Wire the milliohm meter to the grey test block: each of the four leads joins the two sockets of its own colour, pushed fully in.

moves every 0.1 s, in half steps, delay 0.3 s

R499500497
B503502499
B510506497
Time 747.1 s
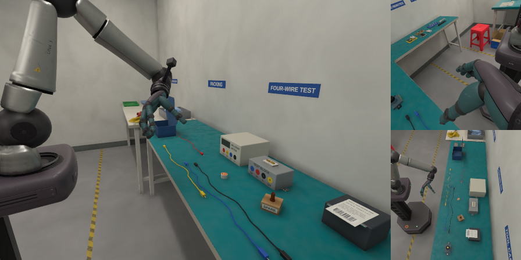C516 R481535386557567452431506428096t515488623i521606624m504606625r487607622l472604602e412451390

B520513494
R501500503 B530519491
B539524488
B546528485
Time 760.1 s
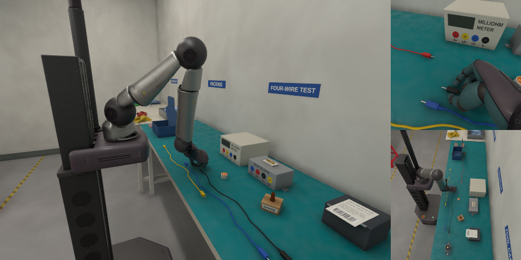C516 R502608475479584551592500539006t516533623i516563625m506544573r490540565l478539559e497483413

Rt501508498i501491498m500500499r500501499l500501499
Rt501516495i502484494m500500497r500500497
Ri502486495m500500497l501501497
Rt501515495i502485495m500500497r500500497
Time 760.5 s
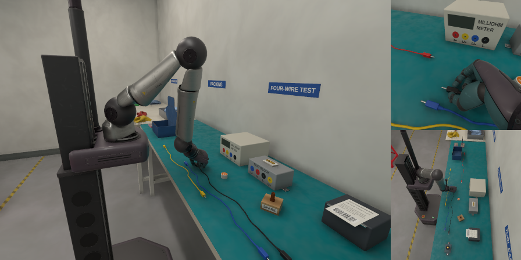C516 R502608475479584551592500539003t515534623i516560624m507544573r490540565l478539559e497483413

Rt502515495m500500497r500500497l501501498
R498494499t502516495m500500497l500500498
R498490499t502516494i503485494m500500497r500501497l500500498
R498490499
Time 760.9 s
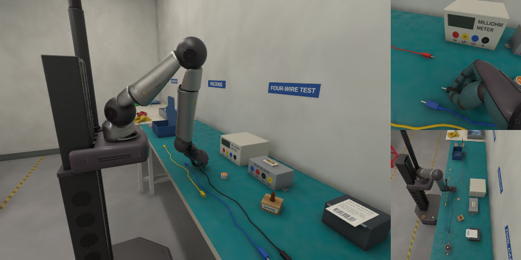C516 R502608475479584551592500539000t515536623i516558624m507544569r490540561l479540555e497483413

Rm500500497r500501497l500501498
hold
hold
R498480504i502484493m500501498r500501499l500501499
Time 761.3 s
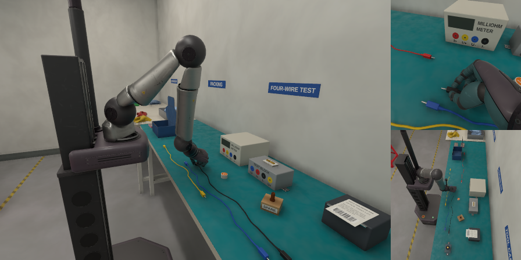C516 R502607475479584551592500539000t515536623i517558625m507544566r490541558l479540553e496481413

R496462507
R490442522
R487430541500502500500
R484426564500510500500
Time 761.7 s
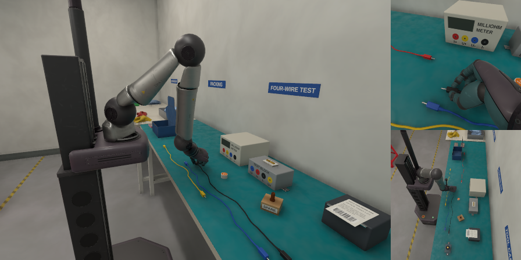C516 R502605475479584551592500539000t515536623i517558624m507545563r490542556l478542551e495480413

R483428582500520500500
R492442587500538500500
R504456577500552500500
R524474552500564500500
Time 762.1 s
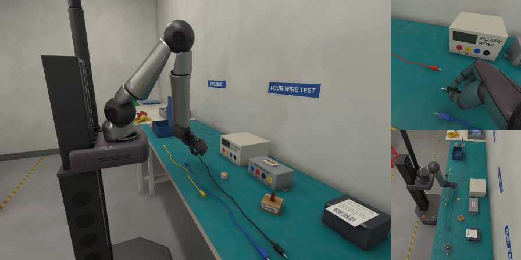C516 R500594483480584551593500535000t515536623i517557624m507545563r490542556l478542551e487470418

R541486525500570500500
R553498499501572498500
R555506482500572500500
R554510472498572499500t503516495i502485494r499501499
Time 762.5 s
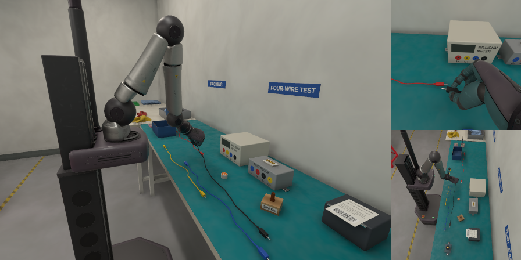C516 R503587495496584555600500506000t515536623i517557624m507545563r490542556l478542551e477461438

R552512467498572499500
R550514466498572499500
R551516464500572500500
R551518464500572500500
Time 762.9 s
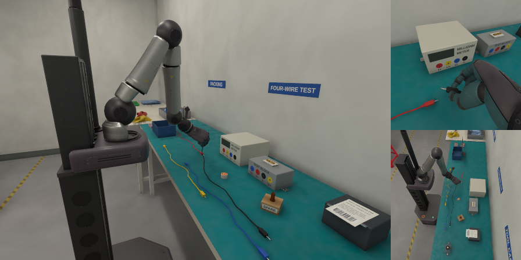C516 R513588493519584552594500465000t515536623i517557624m507545563r490543556l478542551e475461450

R552520462500572500500
R552522462500572500500
R555524461500568500500
R558528463500558500500
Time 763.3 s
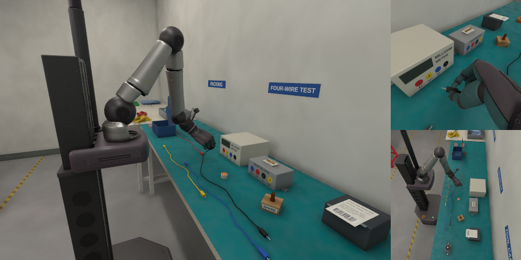C516 R523590487538583540572500430000t515536624i517558624m507545563r490543556l478542551e476465458

R560532464500546500500
R557534474498528499500
R549534485498514499500
R532524492
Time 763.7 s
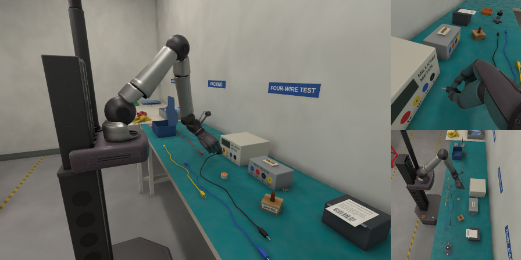C516 R533595481550583523541500409000t516536624i517557624m507545563r490543556l478542551e481471463

hold
hold
R499500497
Rt504516494
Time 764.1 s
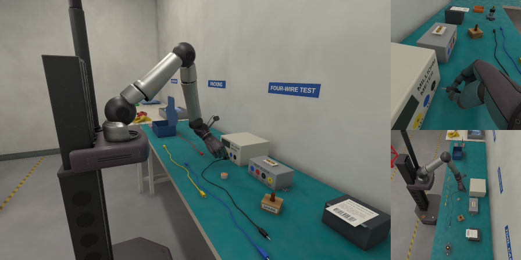C516 R541600478552583517532499405000t516536624i517557624m507545563r490543556l478542551e487478465

hold
R502500501
R510498503501498503500
R515498506
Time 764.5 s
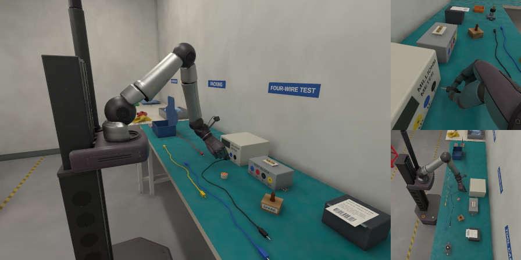C516 R541600478552583517532499405000t516536624i517557624m507545563r490543556l478542551e488478465

R520498506
R519498508t501517494
R515498506
R513498505
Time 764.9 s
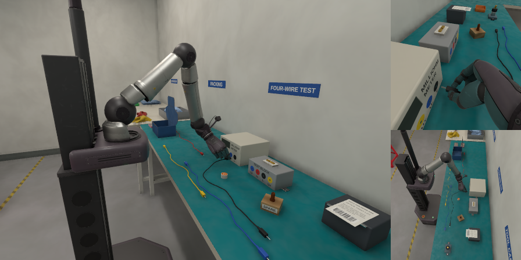C516 R543600479551584518533500405000t517536624i517557624m507545563r490543556l478542551e488478464

R510498503500502500500
R508500502500504500500
R507498504500506500500
R507498504500508500500
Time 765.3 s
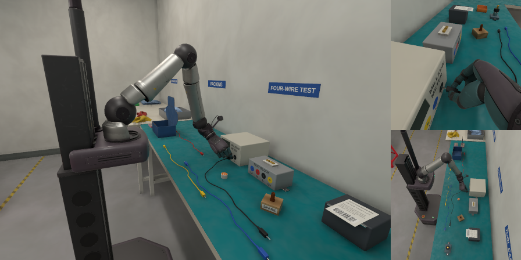C516 R546600480551584518533500405000t516536624i517558624m507545563r490543556l478542551e489479464

R507500504500508500500
R507500504
hold
hold
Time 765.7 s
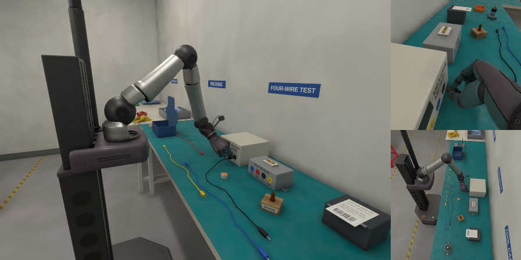C516 R547600481552584516529500404000t515536624i517558624m507545563r490543556l478542551e490480465

hold
Rt505516494
R503500504t506526488i504475488r500500501
R505500507501502498500t507534482i506468482
R509500509t507534481i506468481
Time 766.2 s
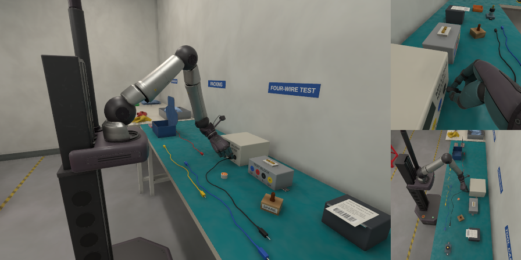C516 R547600481552584514527500404000t515536624i517558624m507545563r490543556l478542551e490481465

R509500512500504500500t507535481i507466480
R511500513r500500499
R513500514502504501500t508533482i507466481
R514500517
